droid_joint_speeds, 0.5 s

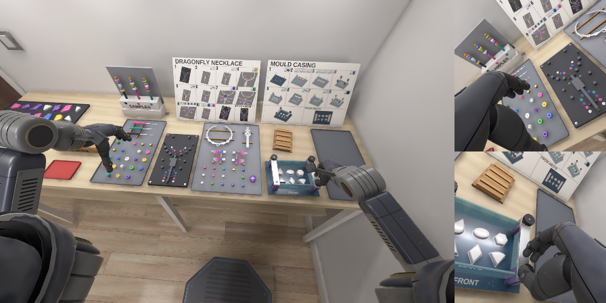R joints 88 47 -100 115 21 -71 45, 443 -296 90, 3 1 -100, 96 -27 2, 16, tips 21 40 119, 23 71 126, 7 69 125, -10 41 63, -21 39 57. L joints 89 53 -61 119 58 -92 9, 403 369 230, 0 0 -100, -100 0 0, 96, tips 15 12 123, 21 -106 124, 4 -106 125, -13 -107 122, -28 -104 102. Torso joints 661. Base. Camera 107 8 664, 60 5 -80, 9 -100 0

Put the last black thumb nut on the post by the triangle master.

[-0.04, 0.04, 0.08, 0.01, 0.08, -0.04, -0.04, 0.59, -0.001, 0.001, 0.001, 0.000, -0.003, -0.002, -0.001, -0.005, 0.000, 0.000, 0.000, 0.000, 0.000, 0.000, 0.002, 0.00, 0.00, 0.00, -0.01, 0.00, 0.00, 0.00, 0.00, 0.000, 0.000, 0.000, 0.000, 0.000, 0.000, 0.000, 0.000, 0.000, 0.000, 0.000, 0.000, 0.000, 0.000, 0.000, 0.000, -0.001, 0.000, -0.001]
